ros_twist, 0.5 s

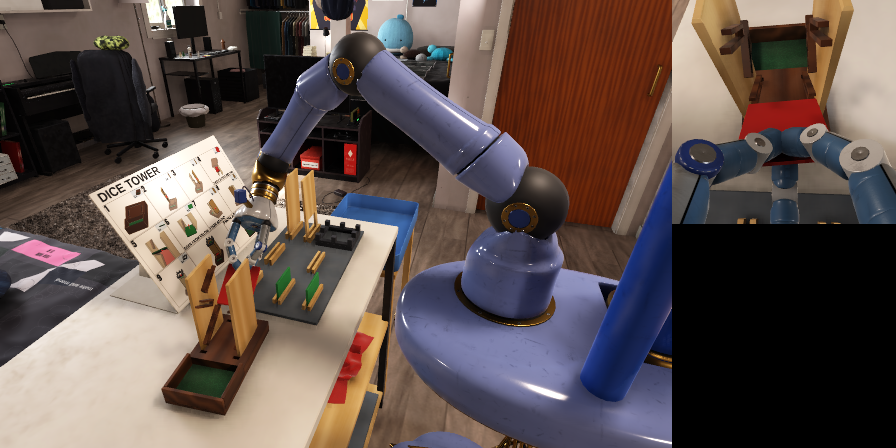R 543 42 130, -8 79 -61, 86 -25 -44, 1, tips 0 -7 145, 6 1 144, -9 6 146. Base. Camera 146 595 594, 30 -82 -49, -94 -34 0

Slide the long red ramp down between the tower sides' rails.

twist: {linear: {x: -0.001, y: 0.018, z: -0.013}, angular: {x: 0.00, y: 0.00, z: 0.00}}
gripper: {position: 0.009}
thumb: {thumb_x: 0.000, thumb_y: 0.000, thumb_z: 0.000}
index: {index_x: 0.000, index_y: 0.000, index_z: 0.000}
middle: {middle_x: 0.000, middle_y: 0.000, middle_z: 0.000}
cmd_vel: {linear: {x: 0.000, y: 0.000}, angular: {z: 0.000}}
